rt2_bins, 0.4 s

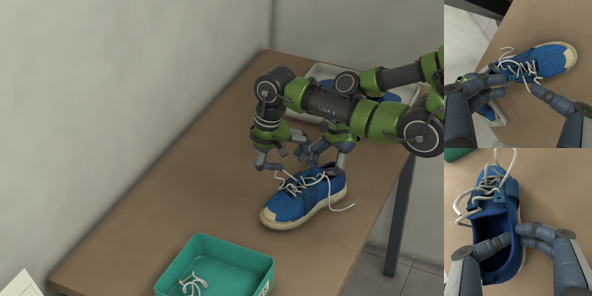R 484 15 53, 36 55 -75, 83 -56 -1, 1, tips 0 -11 128, 12 4 130, -12 9 132. L 509 124 153, -35 -36 -86, 66 57 -50, 35, tips 0 27 129, 12 -25 131, -12 -25 131. Base. Camera 23 1438 1213, 37 -72 -59, -89 -45 -1

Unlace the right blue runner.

0 128 128 128 128 128 128 255 128 128 128 128 128 128 128 128 128 138 116 113 139 128 178 184 128 128 128 128 128 128 128 128 128 128 128 128
